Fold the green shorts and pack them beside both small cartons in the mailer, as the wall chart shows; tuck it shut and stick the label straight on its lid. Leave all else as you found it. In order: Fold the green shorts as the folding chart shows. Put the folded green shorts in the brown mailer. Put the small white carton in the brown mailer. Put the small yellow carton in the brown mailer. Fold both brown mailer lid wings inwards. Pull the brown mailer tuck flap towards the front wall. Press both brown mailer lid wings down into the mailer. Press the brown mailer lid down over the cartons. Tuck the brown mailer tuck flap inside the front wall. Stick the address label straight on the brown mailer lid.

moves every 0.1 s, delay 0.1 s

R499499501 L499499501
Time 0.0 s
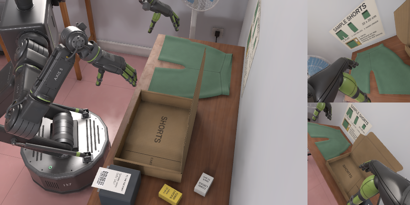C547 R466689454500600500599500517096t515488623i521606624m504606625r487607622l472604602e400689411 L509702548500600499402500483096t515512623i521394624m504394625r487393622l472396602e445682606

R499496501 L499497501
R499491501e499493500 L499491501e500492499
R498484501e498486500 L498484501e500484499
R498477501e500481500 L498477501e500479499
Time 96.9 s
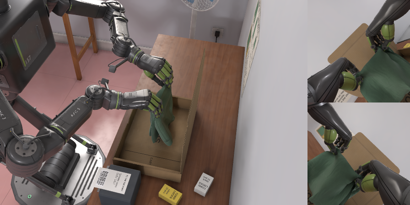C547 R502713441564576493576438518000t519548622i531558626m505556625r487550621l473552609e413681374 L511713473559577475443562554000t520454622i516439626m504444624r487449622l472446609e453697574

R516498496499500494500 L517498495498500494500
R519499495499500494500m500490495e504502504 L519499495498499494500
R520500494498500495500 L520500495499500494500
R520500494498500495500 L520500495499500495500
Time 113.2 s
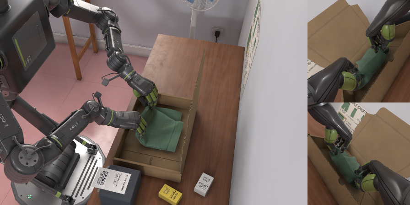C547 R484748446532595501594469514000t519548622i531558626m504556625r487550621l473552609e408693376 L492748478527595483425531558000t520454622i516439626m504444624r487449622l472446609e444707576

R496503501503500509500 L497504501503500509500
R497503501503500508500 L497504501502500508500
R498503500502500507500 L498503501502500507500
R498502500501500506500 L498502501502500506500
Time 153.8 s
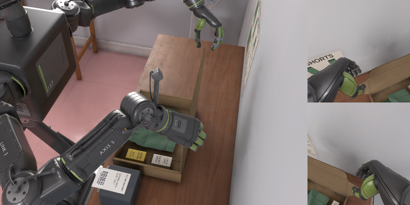C547 R521679392510591541597500475036t515521624i521572625m504572625r487573621l472575609e431660337 L546679490490591459403500525036t515479624i521428625m504428625r487427622l472424609e476670561

R509500489 L509499489 B488507501
R509499489 L509499489 B487507500
R509499488500501499500 L509499488 B486508500
R509499488 L509498488 B486508501
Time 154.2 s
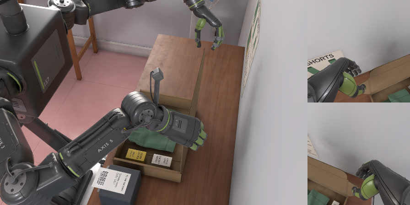C547 R521679392510591541597501476036t515521624i521572625m504572625r487573621l472575609e429660341 L546679490490591459403500525036t515479624i521428625m504428625r487427622l472424609e475670561

R510498489 L510498489 B486508501
R511499489 L511499488500501500500 B486508500
R511499488 L511500487 B486509500
R510499488e505497503 L511499488 B486508501
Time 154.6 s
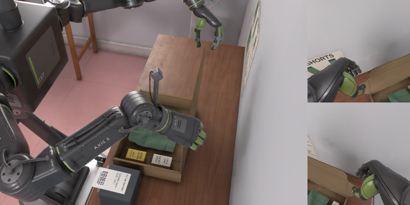C547 R521679392511591541597500475036t515521624i521572625m504572625r487573621l472575609e425660347 L546679490489591459403500525036t515479624i521428625m504428625r487427622l472424609e474670560

R510499488 L511498489 B486508501
R509499488 L510498488 B486508500
R509500488 L509500488 B486508500
R510498489 L509499489 B486508501
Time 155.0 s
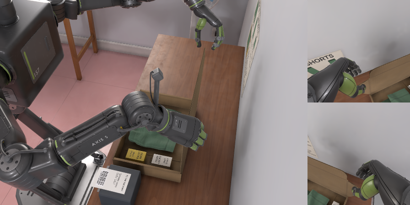C547 R521679392510591541597500475036t515521624i521572625m504572625r487573621l472575609e422660354 L546679490489591459403500525036t515479624i521428625m504428625r487427622l472424609e473669559

R509498490 L509498489 B487508501
R509498490 L509498490 B488507500
R509499490 L509499491 B489506500
R508500490 L508499490 B489506501
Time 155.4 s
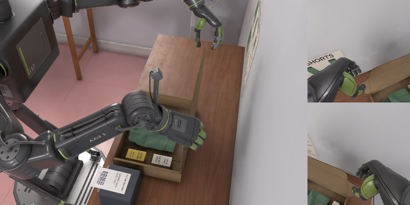C547 R521679392510591541597500475036t515521624i521572625m504572625r487573621l472575609e420659362 L546679490489591459403500525036t515479624i521428625m504428625r487427622l472424609e471667557

R506499491 L507498490 B489506501
R505498493 L506498493 B490506500
R505498494 L505499494 B491505500
R505499494 L505499494 B493504500
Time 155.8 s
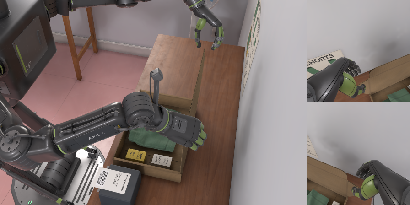C547 R521679392510591541597500476036t515521624i521572625m504572625r487573621l472575609e419659366 L546679490489591459403500525036t515479624i521428625m504428625r487427622l472424609e469666556

R505499494 L504499494 B494504500
R504499495 L504499495 B494503500
R502499497 L503499496 B495502500
R500498497 L500498497 B497502500
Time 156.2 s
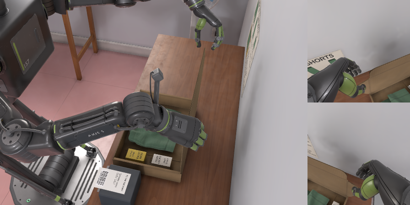C547 R521679392510591541597500476036t515521624i521572625m504572625r487573621l472575609e419659371 L546679490489591459403500525036t515479624i521428625m504428625r487427622l472424609e467665554

R500498498 B498502500
L500500500
hold
R499499500
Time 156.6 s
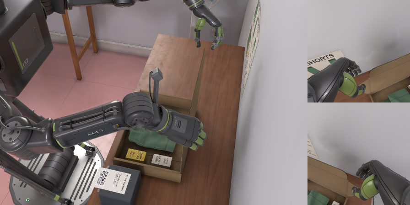C547 R521679393510591541597500476036t515521624i521572625m504572625r487573621l472575609e419658372 L546679490489591459403500525036t515479624i521428625m504428625r487427622l472424609e467665554

hold
hold
hold
R498503501t500501500r500498500l500498500 L498503501t500499500r500502500l500502500
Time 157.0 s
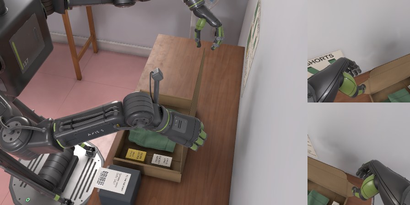C547 R521679392510591541597500476036t515521624i521572625m504572625r487573621l472575609e419658372 L546679490489591459403500525036t515479624i521428625m504428625r487427622l472424609e467665554

R499508501t500505500i500498500m500499500r500496500l500496500 L498508500t500494499i500503500m500502500r500504500l500505500
R499513501t500504500i500496500m500496500l500496500 L499512500t500496500i500504500m500504500r500504500
R498516502t500504500i500498500m500499500r500496500l500495500 L499515500t500496500i500502500m500502500r500505500l500505500
R498517502t500503500i500497500m500496500r500496500l500496500 L498517500i500504500m500504500r500504500
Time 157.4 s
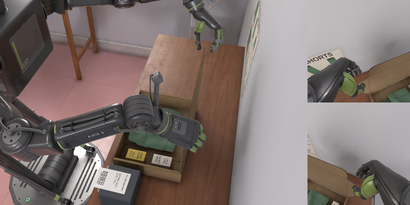C547 R521682393510591541597500476030t515525624i521570625m504571625r487570621l472572609e418660372 L546683490489591459403500525030t515475624i521430625m504430625r487430622l472429609e467667555

R498518502t500501500i500500501m500499500r500496500l500496500 L498518500t500498500i500502500m500501500r500505500l501505500
R498518502t500506499i500497500m500498500r500497500l500497500 L498518500t500493498i500505499m500503499
R499516502t500504500i500495500m500495500r500496500l500496500 L498516500t500496500i500505500m500505500r500504500l500504500
R499513501i500494499 L498513499
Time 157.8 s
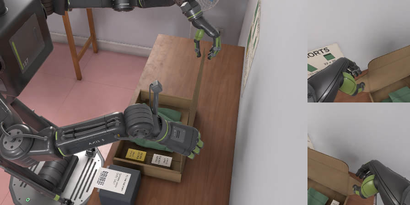C547 R521692393510591541597500476023t515529624i521567625m504568625r487565621l472567609e417666371 L545692490490591459403500525021t515470623i521435625m504433625r487436622l473434609e466673556

R499510501t500502501i500495500m500495500 L498509499t500499501i500503500m500504500
Rt500501500i500499500m500499500 L498504500t500499500i500501500m500501500
R498500501t500507498i500496499m500498499 Lt500493498i500504499m500502499
Rt500503499i500499500m500499500 Lt500498500i500501500m500501500
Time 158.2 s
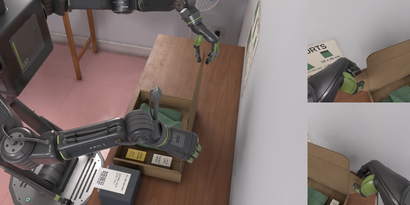C547 R521696393510591541597500476015t515532624i521562625m504563625r487562621l472564609e417667371 L545696489489591459403500525015t515468624i521438625m504438625r487438622l472436609e465674557

Rt500507498i500496499m500498499 Lt500494498i500503499m500502499
Rt501510497i500495498m500497499 L499499500t500504501i500498501m500499501
Rt500498501i500501500m500500501 Lt500503501m500500501
R499498501t499493502 Li500498501
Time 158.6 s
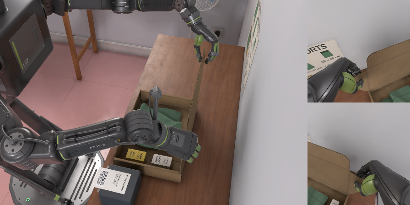C547 R520696394510591541597500476005t516539622i521557624m504561624r487562621l472564609e416667371 L545696489489591459403500525010t515464623i521440625m504439625r487438622l472436609e465674556

Rt499491503i500504502m500501501
Rt500496501
hold
hold
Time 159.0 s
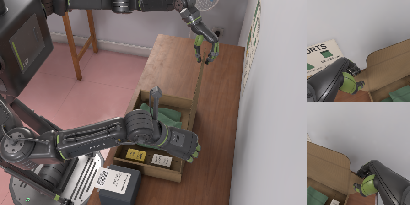C547 R521695394510591541597500476014t515532624i521561626m504561625r487562621l472564609e417667371 L545696489489591459403500525014t515468624i521438626m504439626r487438622l472436609e465674556

Rt500505500i500494500m500495500r500495500l500495500 Lt500495500i500506500m500506500r500505500l500506500
hold
Rt500505500i500493500m500495500r500495500l501495500 Lt500495500i500506499m500506499r500505500l501506500
Rt500505500i500493500m500494500r500495500l501495500 Lt500496500i500507499m500506499r500505500l501506500
Rt500504500m500495500r500495500l500495500 Lt500496500m500505500r500505500l500505500
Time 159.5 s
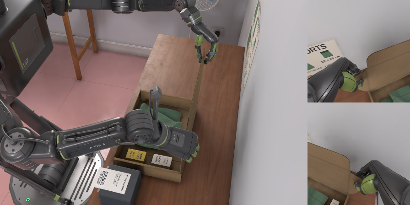C547 R521695394510591541597500476003t515537624i521555626m504556626r487557622l472559609e417667371 L545696489489591459403500525003t515463624i521445625m504445625r487444622l472443609e465674556

Rt500501500i500497499m500499500r500493500l500493500 Li500503500m500501500r500505500
Rt501508497i499495498m500500499r500494500l500494500 Lt501493498i500501499m500501499r500505500l500504500
Rt502514494i499493497m500498498 Lt501487495i500504498m500502498
Rt502518493i499490496m500496498r501497499 Lt502482492i499507496m500504497r501503499
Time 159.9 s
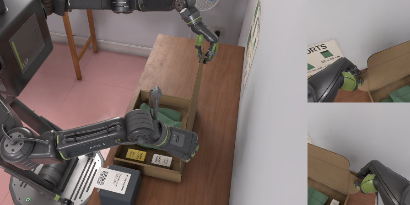C547 R521695394510591541597500476000t515539625i521553626m504554625r487550622l472551609e417667371 L545696489489591459403500525000t515462625i521447625m504447626r487449622l472448610e465674556

Rr501497498 Lt501484493r501504498
Ri499489496m501496498l500499500 Lt501483494i499509497m501505498l500501500
Rt501516494
Rr500498499
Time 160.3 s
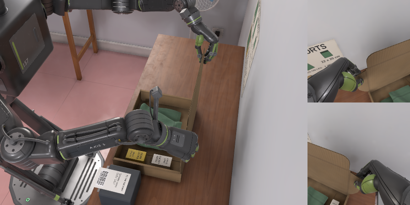C547 R521696394510591541597500476000t515540624i520553626m504553625r488549621l472549609e417667371 L545696489490591459403500525000t515461624i521447625m504447625r487449622l472450610e465674556

Rm500496498
hold
R497499501500504500500 L498499501500496500500
R495499502500511500500 L496499501500489500500
R494499503500515500500 L494499501500485500500
